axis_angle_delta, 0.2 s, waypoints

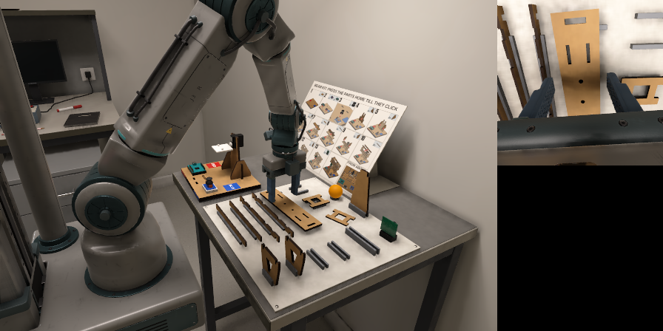R 479 115 912, 1 0 -100, 100 8 1, 66. Base. Camera 63 -554 1370, 38 82 -43, 90 -43 -1

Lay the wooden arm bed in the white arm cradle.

position: 0.1 0.0 -1.0
base: 0.0 0.0 0.0
